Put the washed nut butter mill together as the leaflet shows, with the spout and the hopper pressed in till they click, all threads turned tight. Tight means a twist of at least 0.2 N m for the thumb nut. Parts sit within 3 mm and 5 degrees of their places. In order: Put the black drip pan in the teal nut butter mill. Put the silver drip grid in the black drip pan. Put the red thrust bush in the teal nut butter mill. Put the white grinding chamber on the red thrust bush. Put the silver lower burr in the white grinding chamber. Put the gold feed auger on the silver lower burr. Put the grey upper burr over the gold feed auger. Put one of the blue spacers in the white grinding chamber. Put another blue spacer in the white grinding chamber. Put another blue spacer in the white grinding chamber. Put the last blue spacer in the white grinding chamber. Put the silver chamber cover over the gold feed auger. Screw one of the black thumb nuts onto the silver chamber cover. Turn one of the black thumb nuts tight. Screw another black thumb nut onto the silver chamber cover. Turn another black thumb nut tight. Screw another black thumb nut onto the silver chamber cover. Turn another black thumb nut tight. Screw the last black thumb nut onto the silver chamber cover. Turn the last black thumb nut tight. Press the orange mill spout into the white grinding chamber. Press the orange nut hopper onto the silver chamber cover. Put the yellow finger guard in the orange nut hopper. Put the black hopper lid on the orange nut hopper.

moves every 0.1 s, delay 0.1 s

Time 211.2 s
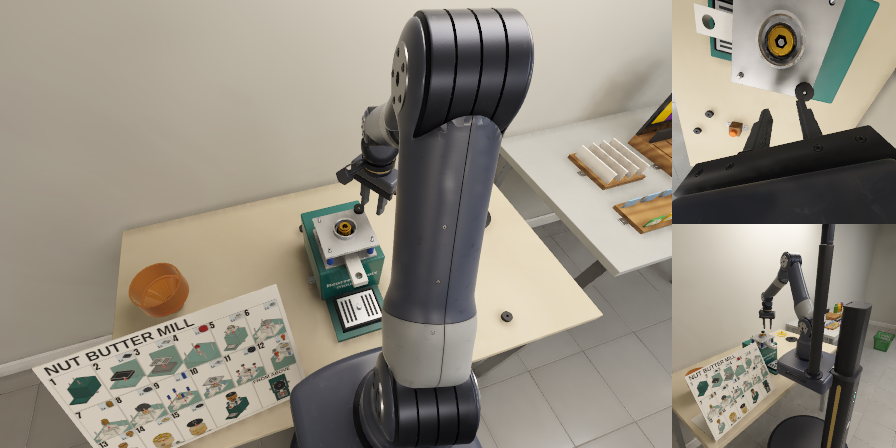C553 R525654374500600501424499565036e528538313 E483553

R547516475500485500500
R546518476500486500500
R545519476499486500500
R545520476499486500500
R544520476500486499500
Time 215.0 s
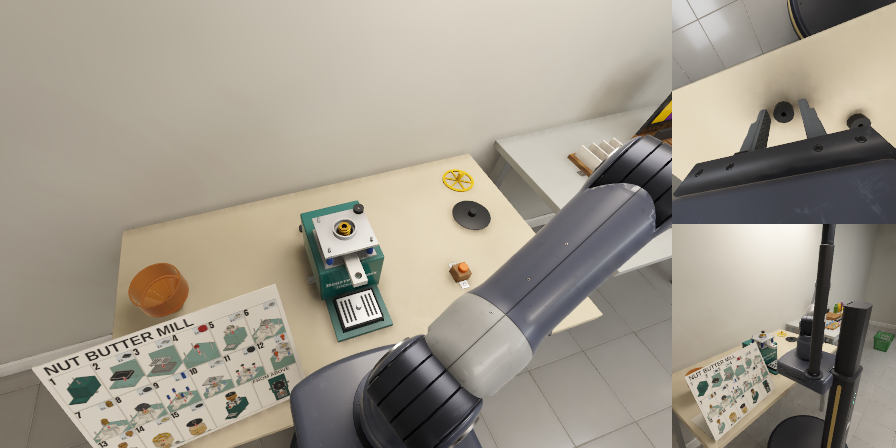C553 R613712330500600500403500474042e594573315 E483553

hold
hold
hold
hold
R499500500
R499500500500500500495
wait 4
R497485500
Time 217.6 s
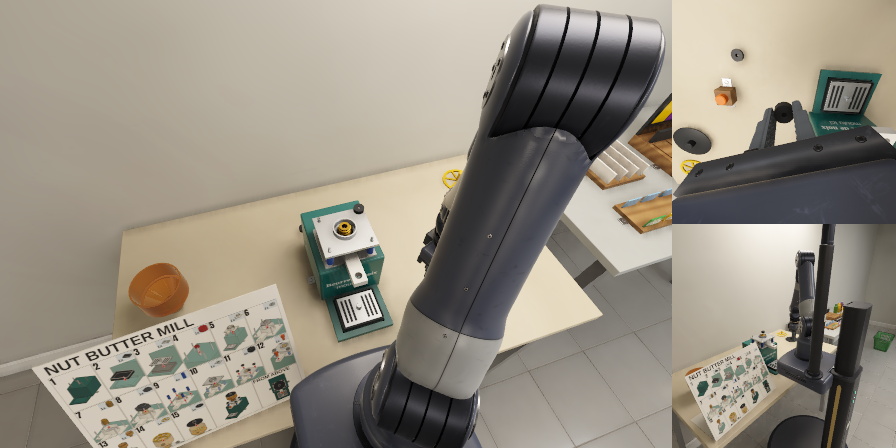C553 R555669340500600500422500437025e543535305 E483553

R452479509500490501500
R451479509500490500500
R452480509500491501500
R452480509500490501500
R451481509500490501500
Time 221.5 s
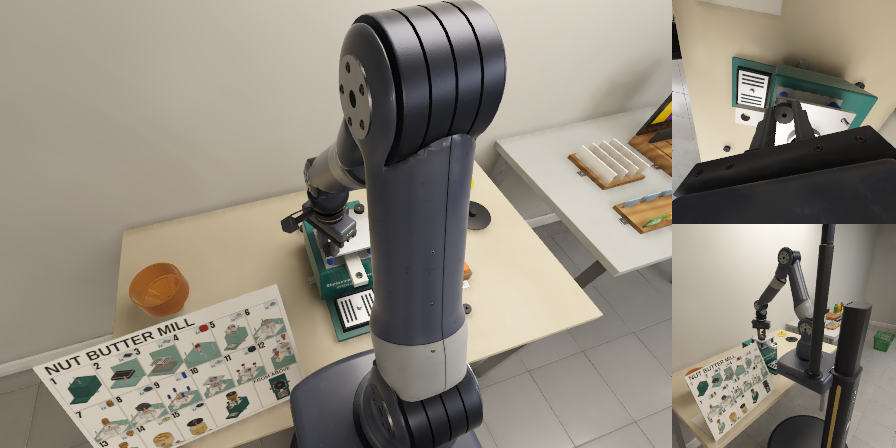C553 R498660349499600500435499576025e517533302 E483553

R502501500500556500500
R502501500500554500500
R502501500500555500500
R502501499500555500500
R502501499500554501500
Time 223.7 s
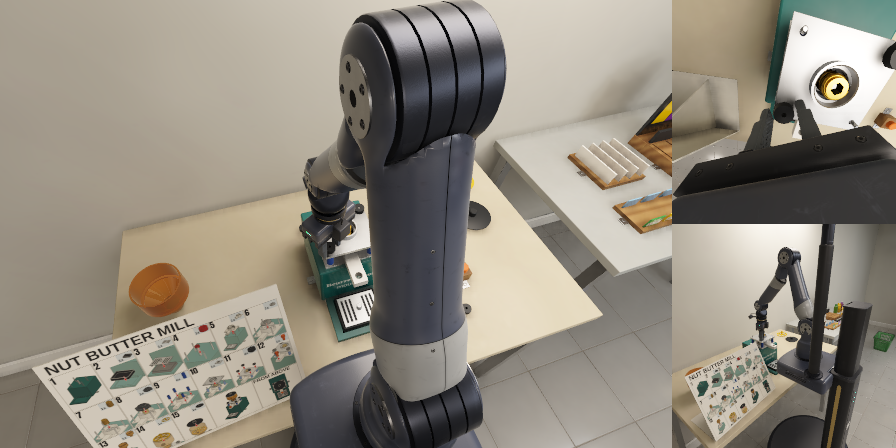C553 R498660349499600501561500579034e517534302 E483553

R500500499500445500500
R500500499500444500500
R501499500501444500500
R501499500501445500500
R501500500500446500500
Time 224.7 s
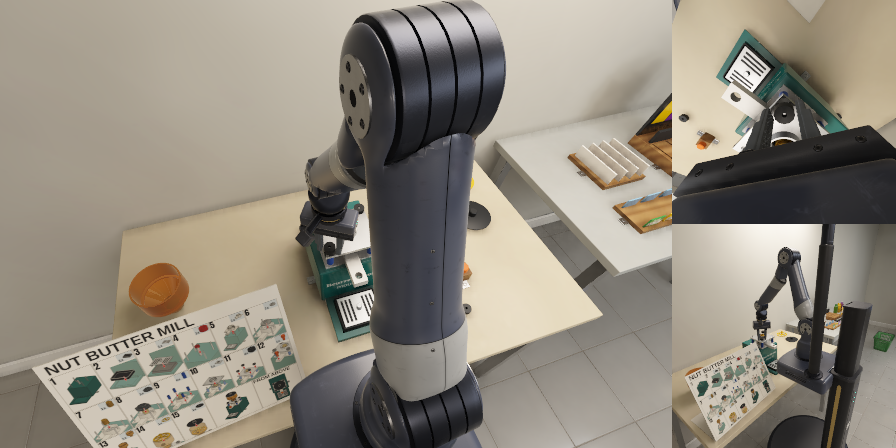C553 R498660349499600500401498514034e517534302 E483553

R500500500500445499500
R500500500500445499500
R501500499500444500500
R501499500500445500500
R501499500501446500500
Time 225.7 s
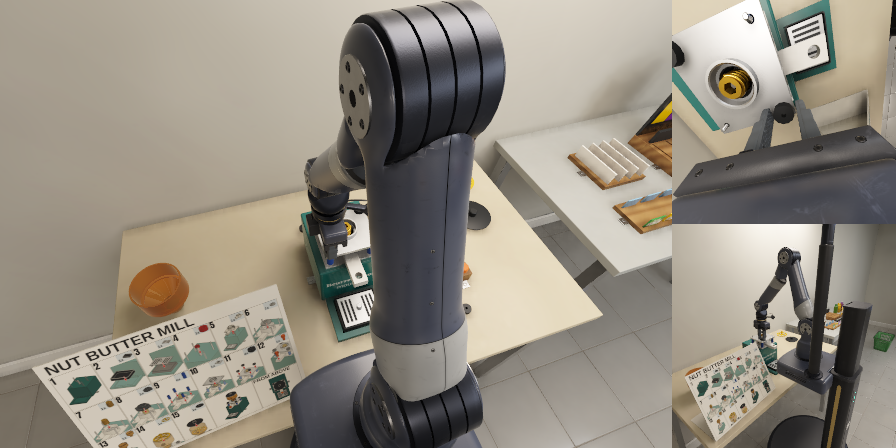C553 R498661349499600500536501407034e517534302 E483553

R500500500500444500500
R500500499501445500500
R501500499501445500500
R501499500500449500500
R501499500500468500500
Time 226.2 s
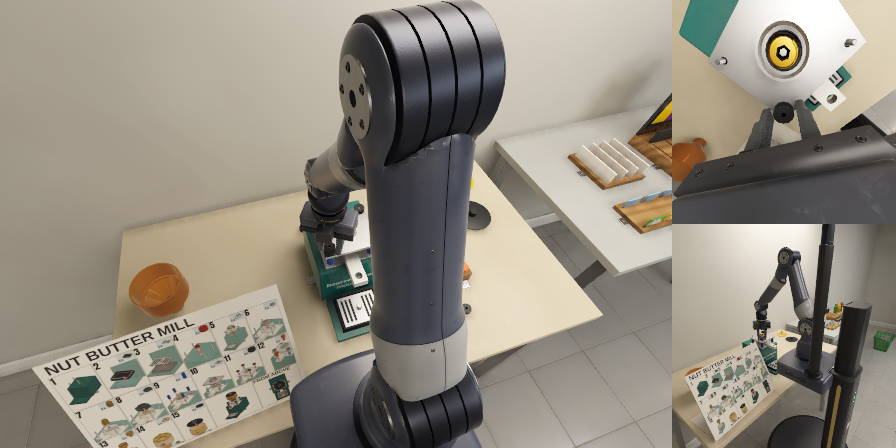C553 R498661349499600500599501485034e517534302 E483553

hold
hold
R500500500500500500488
hold
hold
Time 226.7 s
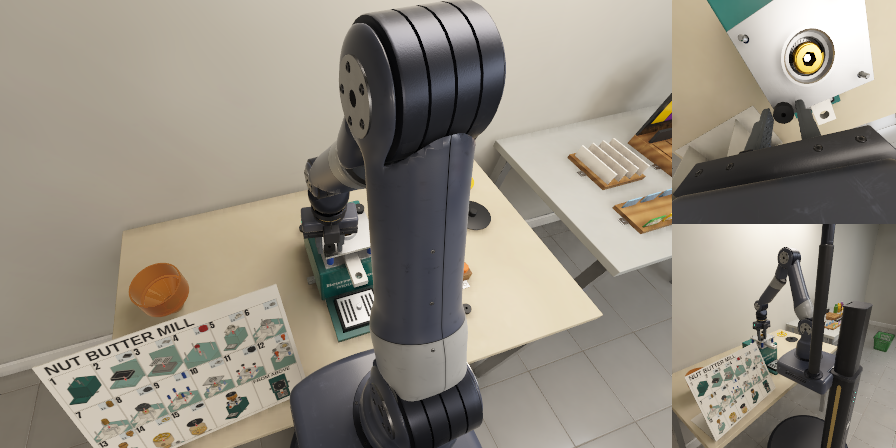C553 R498660349499600500599501513034e517534302 E483553

hold
hold
hold
hold
R501500499500500500493
R501500499500500500504
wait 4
R501500499500523500500
R501500499500547500500
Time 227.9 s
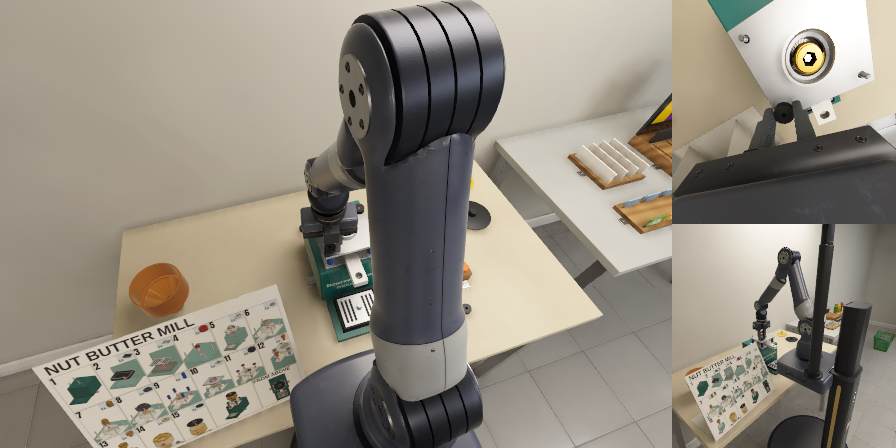C553 R498660349499600500599501513026e517534302 E483553

R501500499500554500500
R501500499500555501500
R501500499500556501500
R501500499500556501500
R501500499500556501500
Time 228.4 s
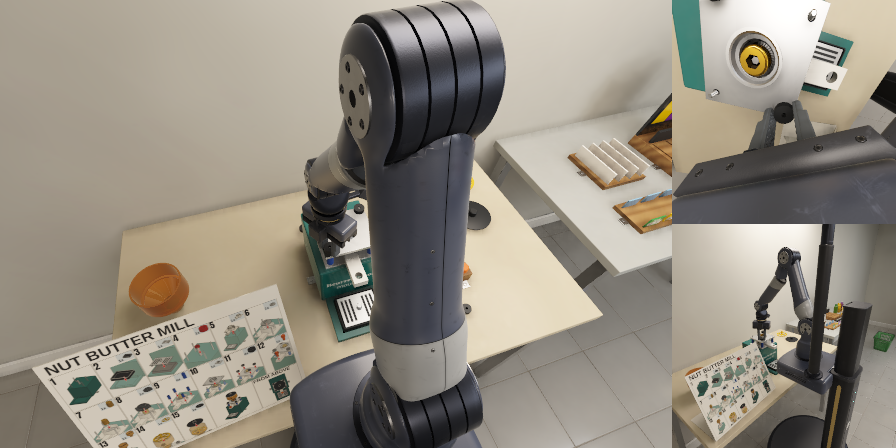C553 R498661349499600501568501426026e517534302 E483553

R501500499500555501500
R501500499499555500500
R501500499499555500500
R501500499500556501500
R501500500500555501500
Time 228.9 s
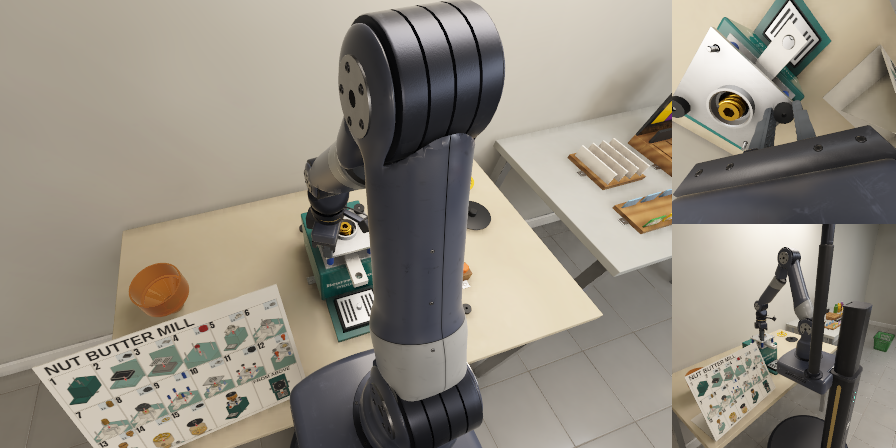C553 R498661349499600500470500405026e517534302 E483553

R501500500499555500500
R501500500499555500500
R501500500500556501500
R501500500500555501500
R501500500499556501500
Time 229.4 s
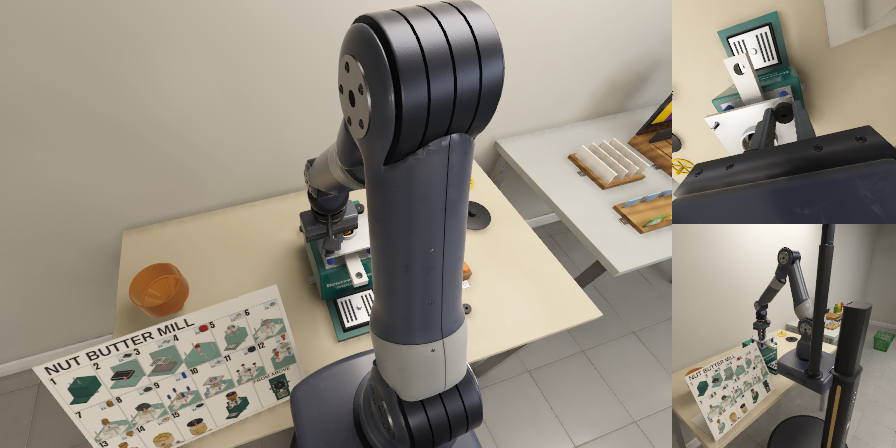C553 R498661349499600501403499477026e517534303 E483553

R501500500499556501500
R501500500500556501500
R501500500500555500500
R501500500500555500500
R501500500500556500500
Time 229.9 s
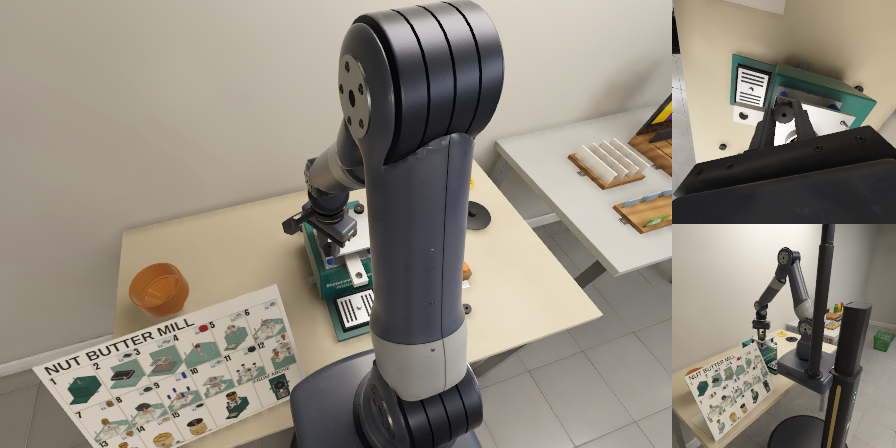C553 R498661349499600500431499572026e517534303 E483553

R501500500500555500500
R501500500500555500500
R501500499500555501500
R501500499500555501500
R501500499500555500500
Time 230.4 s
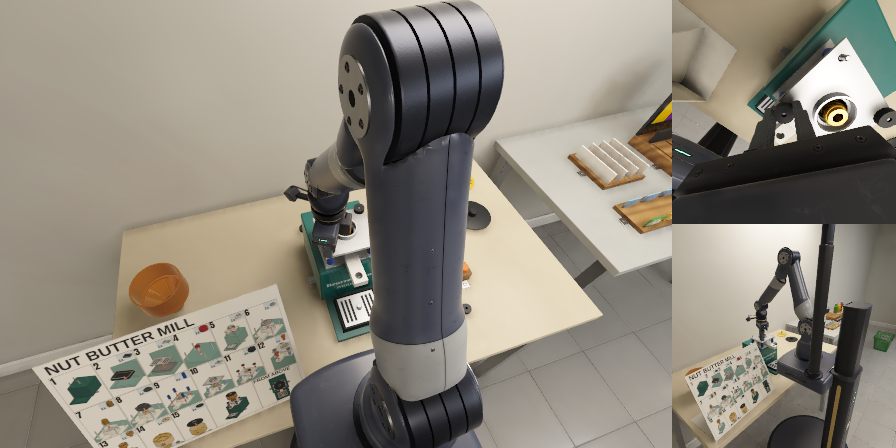C553 R498661349499600501528500596026e517534303 E483553

R501500499499551500500
R501500499499533500500
hold
hold
R501499499500500500500
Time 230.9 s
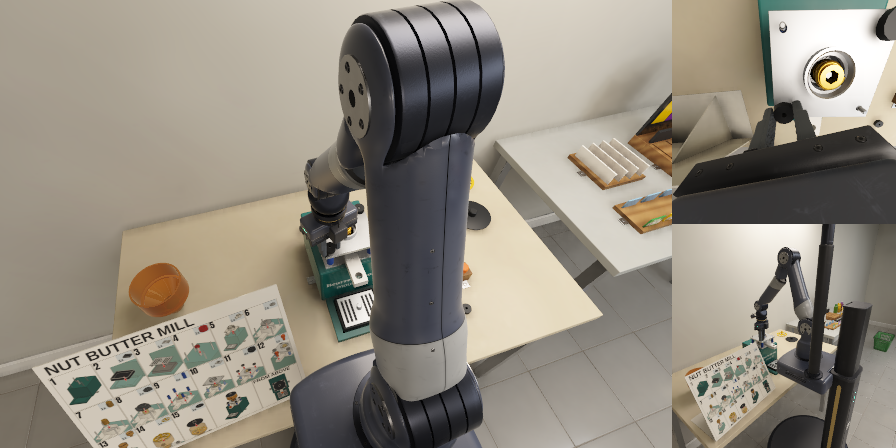C553 R498661349499600501584501555026e517534303 E483553

hold
R501499499500496500510
R501499499500477500508
R501500500500456500500
R501500500500447500500
R501500500500445500500
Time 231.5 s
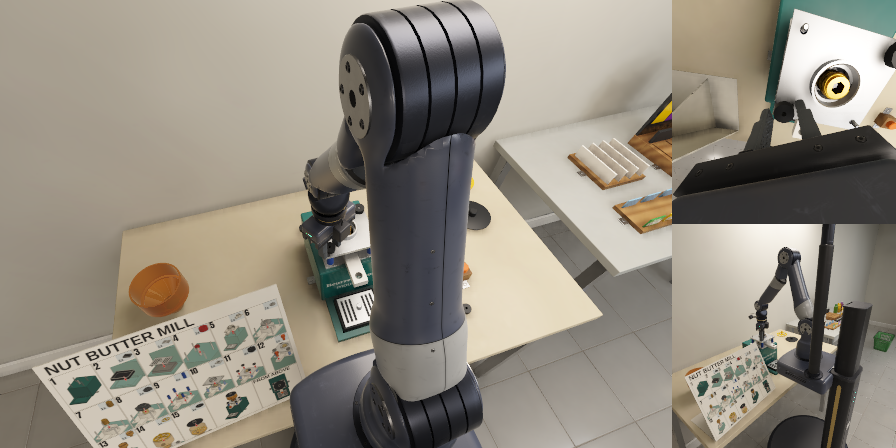C553 R498661349499600500561500580034e517534303 E483553

R500499500500445500500
R500499500500444500500
R500500500501445500500
R501500500501445500500
R501499499500444500500
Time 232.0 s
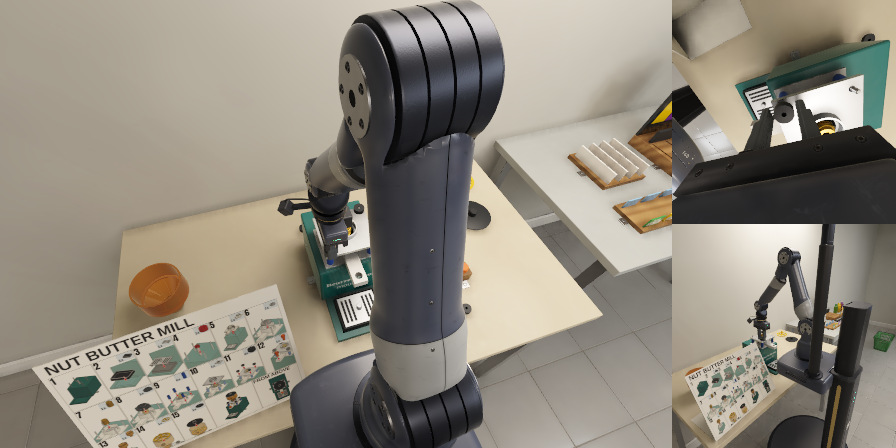C553 R498661349499600501462499593034e517534303 E483553

R501499499500445500500
R501500500500445500500
R501500500500445500500
R500500500500445500500
R500500500501445500500
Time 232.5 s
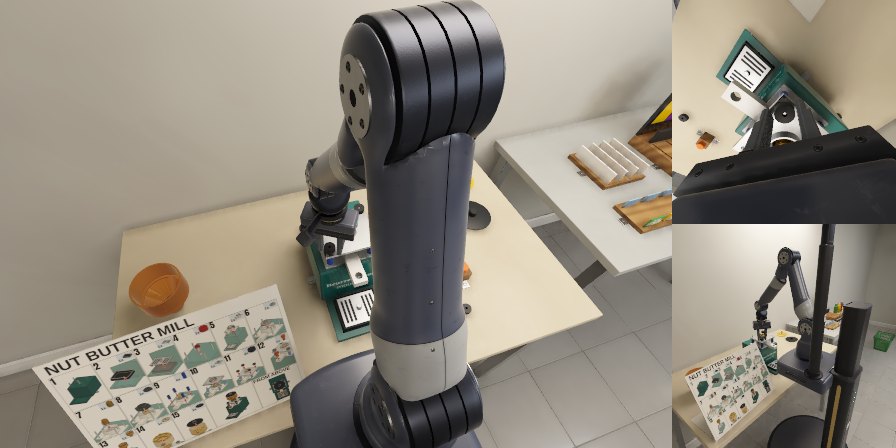C553 R498661349499600500401499514034e517534303 E483553

R501500499501444500500
R501499499500445500500
R501499500500445499500
R500500500501444500500
R500500499500445500500
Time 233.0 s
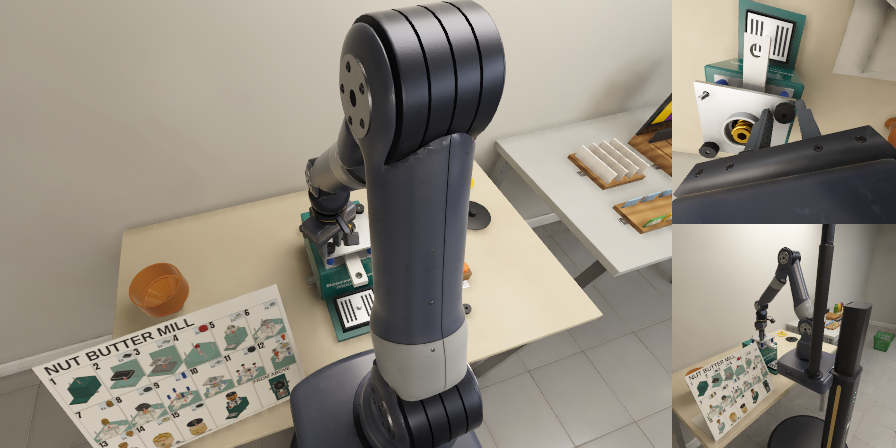C553 R498661349499600500438500421034e517534303 E483553

R501499499500444500500
R501499500501444500500
R501500500501445500500
R500500500500444500500
R500500500500445500500
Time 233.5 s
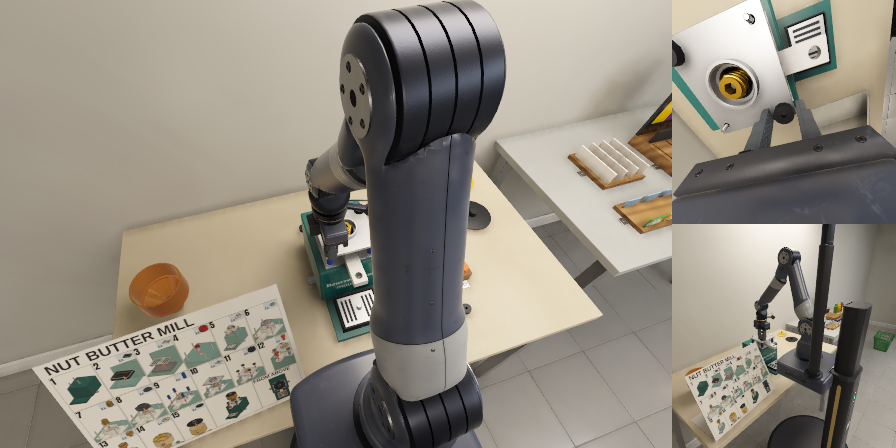C553 R498661349499600501537501407034e517534303 E483553

R501499500501445500500
R501499499501445500500
R501500499500445500500
R500500500500447500500
R500500500501467500500
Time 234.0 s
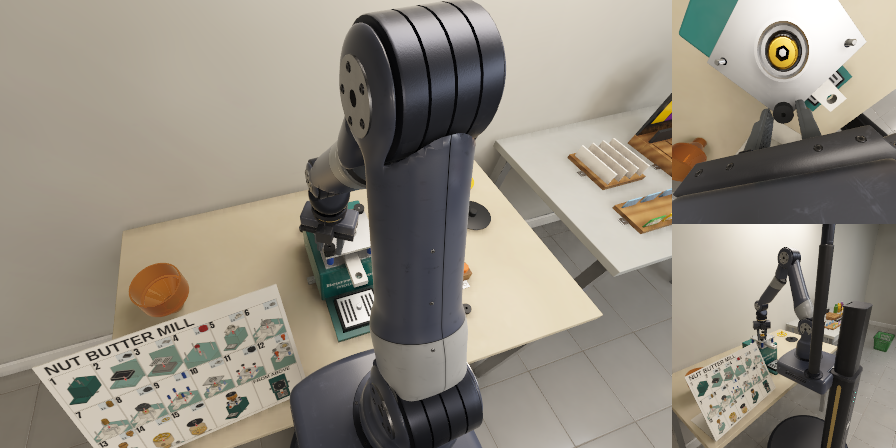C553 R498661349499600500599501485034e517534303 E483553

hold
R501499499500499500500
R501499500500500500487
hold
hold
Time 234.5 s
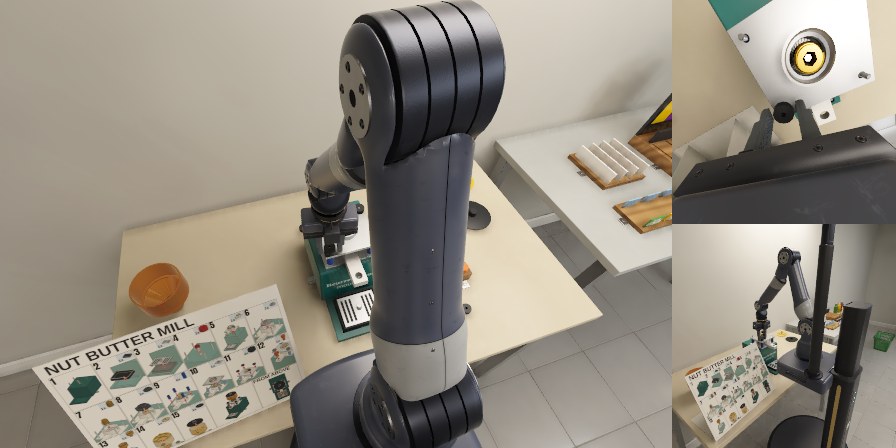C553 R498661349499600501599501514032e517534303 E483553

hold
hold
R501500499500500500495
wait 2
R501500499499524500500
R501500499499547500500
R501500499500554500500
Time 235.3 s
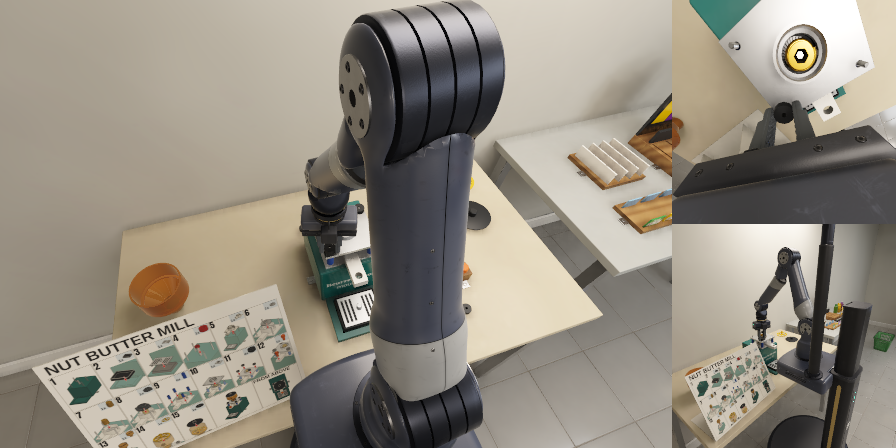C553 R498661349499600500599501490025e517534303 E483553

R501500499500555500500
R501500499499556500500
R501500499499556500500
R501500499500556500500
R501500499500555500500
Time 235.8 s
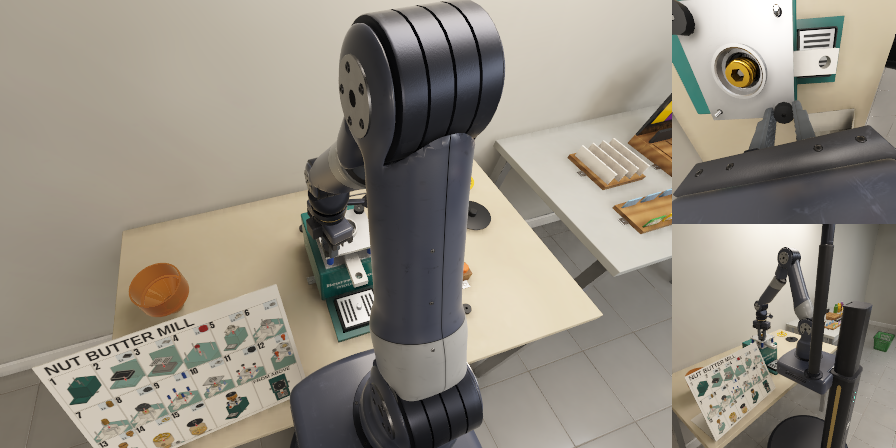C553 R498661349499600501542501409025e517534303 E483553

R501500499499556500500
R501500499499555501500
R501500500500555501500
R501500500500556500500
R501500500499555500500
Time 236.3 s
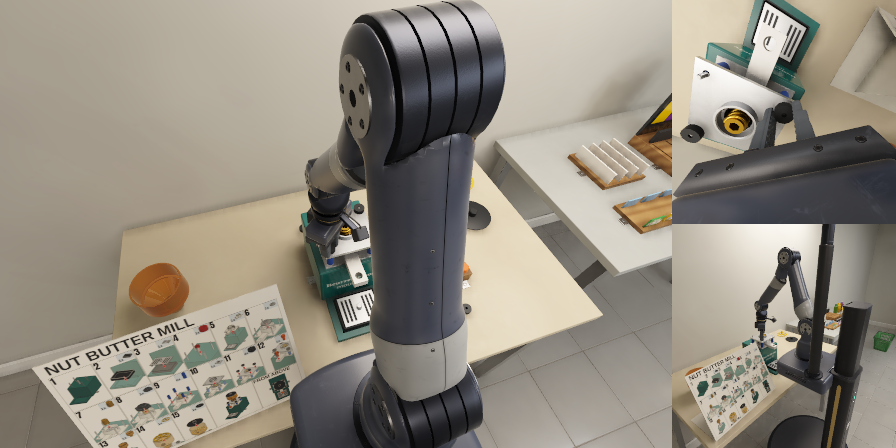C553 R498661349499600501442500419025e517534303 E483553

R501500500499555500500
R501500500500556500500
R501500500500555501500
R501500500500556501500
R501500500500556500500
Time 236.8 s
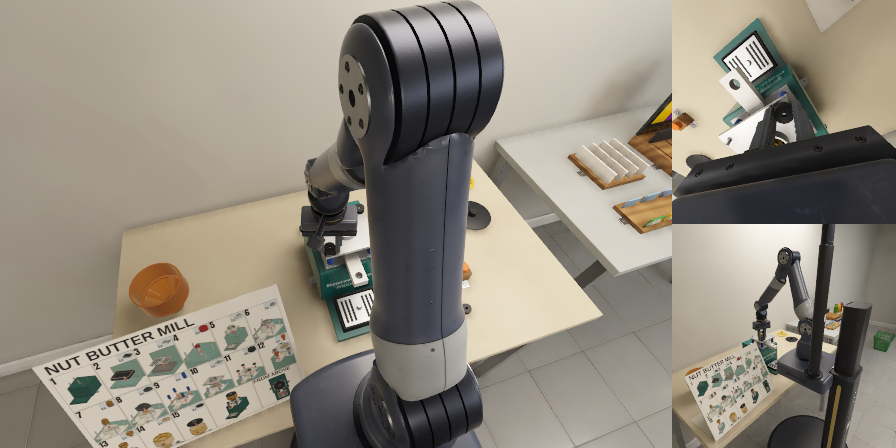C553 R498661349499600500400499508025e517534303 E483553

R501500500500555500500
R501500500500555500500
R501500500500556500500
R501500500500555500500
R501500500500555500500
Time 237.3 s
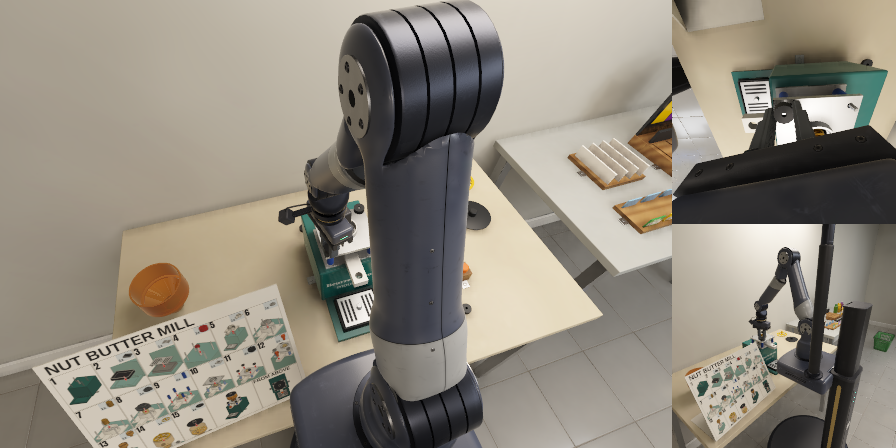C553 R498661349499600501457499590025e517534303 E483553

R501500499499556501500
R501500499499556501500
R501500499499556500500
R501500500500556500500
R501500500500551500500
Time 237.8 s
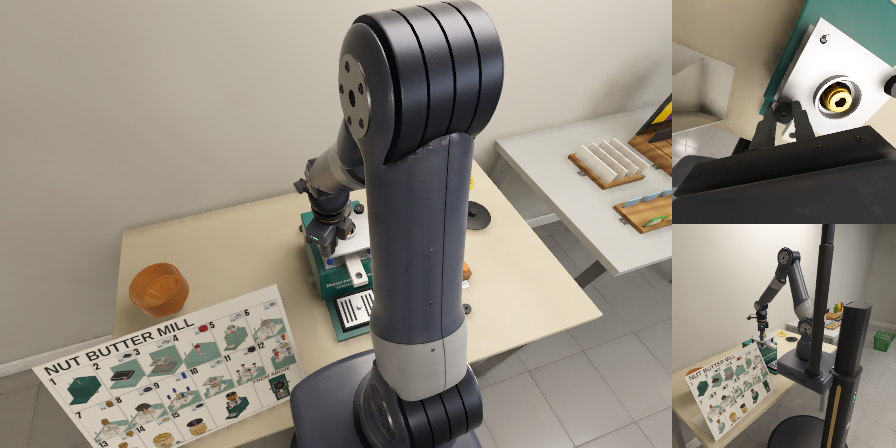C553 R498661349499600500557501582025e517534303 E483553

R501500500500532500500
R501500500500512500500
hold
hold
R501500500500477500510
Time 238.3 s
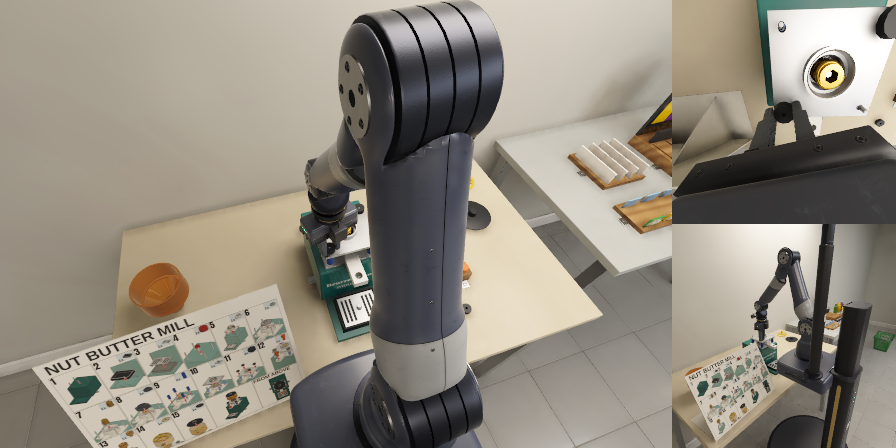C553 R498661349499600500584501554025e517534303 E483553

R501500500500453500509
R501500500500445500500
R501499499501446500500
R501499499501445500500
R500500499500445500500
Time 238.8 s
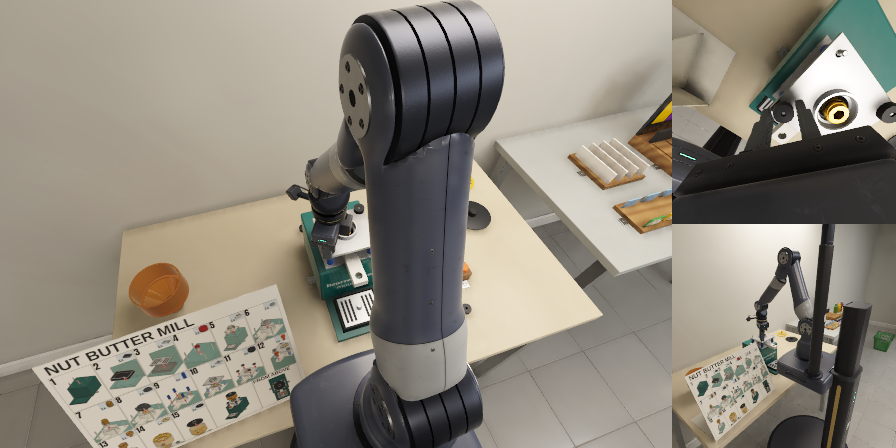C553 R498661349499600501514500599034e517534303 E483553

R500500500500444500500
R500500500500445500500
R501499500500445500500
R501499500500445500500
R501500500501445500500
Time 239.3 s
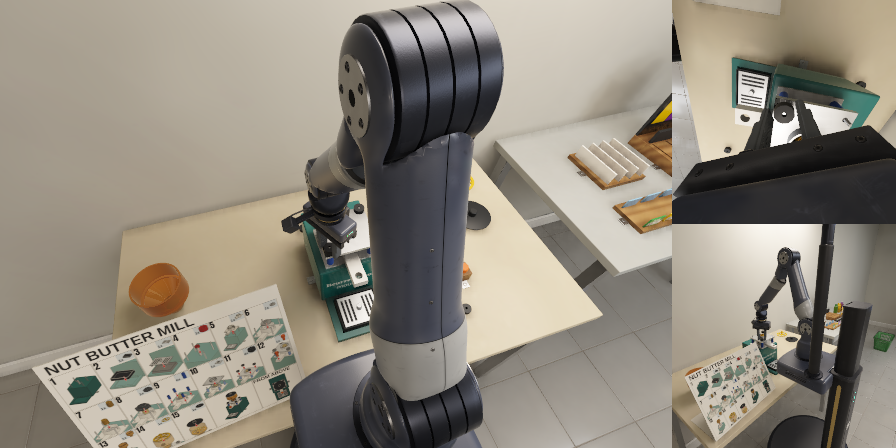C553 R498661349499600500421499562034e517534303 E483553

R501500499501444500500
R500500499500444500500
R500499500500445500500
R501499500500444500500
R501500499501445500500
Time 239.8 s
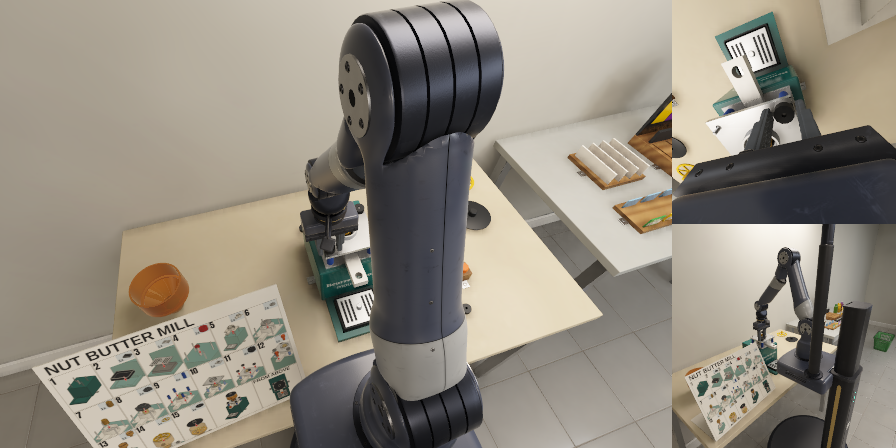C553 R498661349499600500407499463034e517534303 E483553

R501500499501445500500
R501499500500445499500
R500499500500444499500
R500500500500444500500
R501500499500445500500
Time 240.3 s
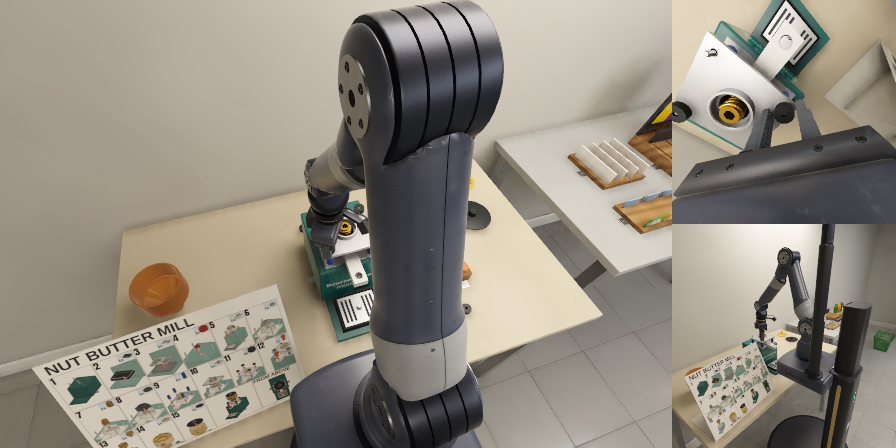C553 R498661349499600500486500401034e517534303 E483553

R501500500501445500500
R500500500501445500500
R500500499500445500500
R501499499500445500500
R501499500500445500500
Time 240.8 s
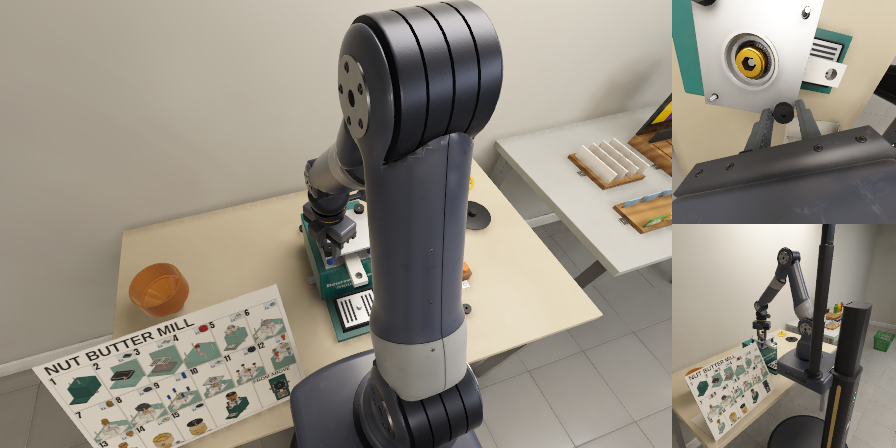C553 R498661349499600500578501438034e517534303 E483553

R501500500500445500500
R500500500500448500500
R501499500501467500500
R501499499
R501500499500498500500
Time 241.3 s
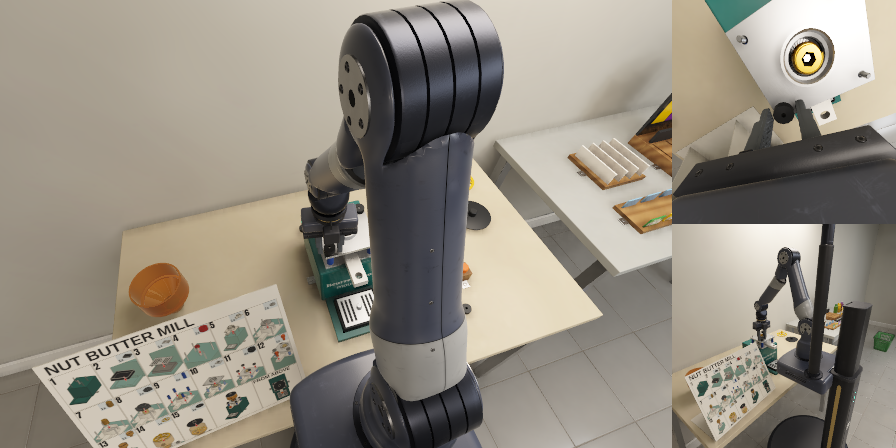C553 R498661349499600501599501513034e517534303 E483553

R500500500500500500488
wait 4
R501499500500500500494
hold
hold
R501500500500523501500
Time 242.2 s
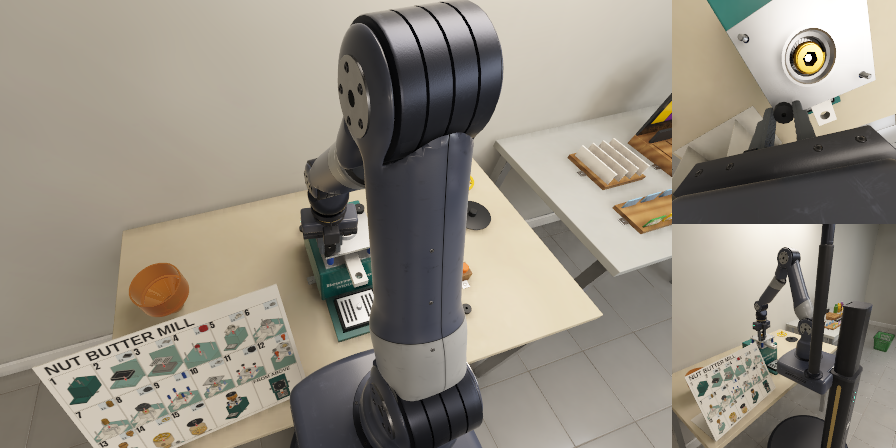C553 R498661349499600501599501513026e517534303 E483553

R501500500500546501500
R501500500500555500500
R501499500499556500500
R501499500499556501500
R501500500500555500500
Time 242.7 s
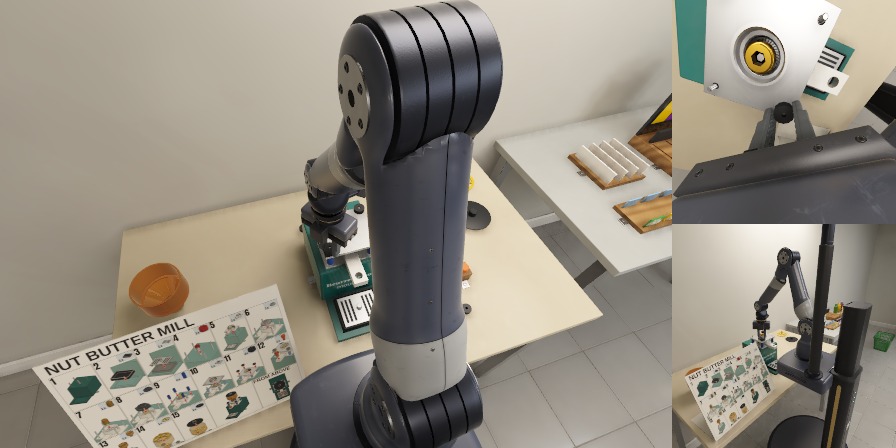C553 R498661349499600500575501434026e517534303 E483553

R501500500500555500500
R501500500500555500500
R501500500500555500500
R501499500500556500500
R501499499500556500500
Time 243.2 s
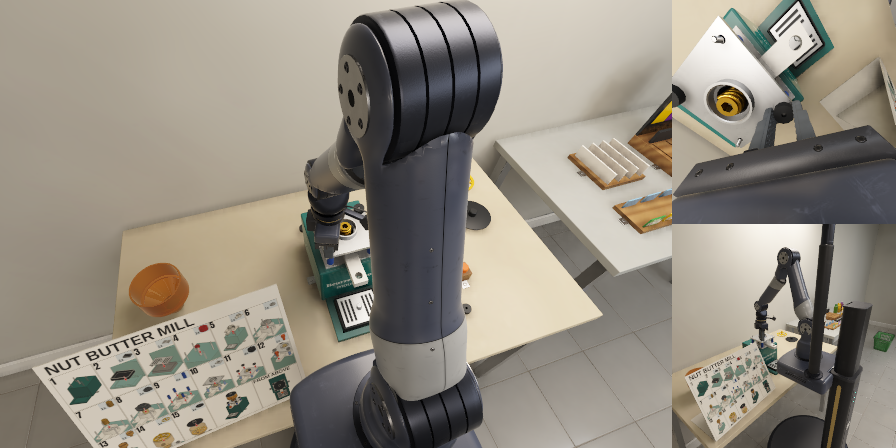C553 R498661349499600500481500402026e517534303 E483553

R501500499500555500500
R501500499500555501500
R501500499500554501500
R501500499499555500500
R501499499499555500500
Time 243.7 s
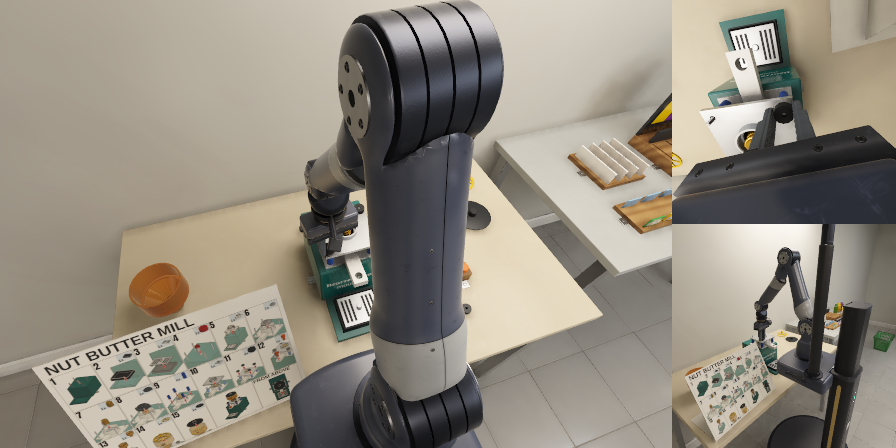C553 R498661349499600501405499467026e517534303 E483553

R501499499499555501500
R501500499500555501500
R501500499500555501500
R501500499500556501500
R501499499500556500500
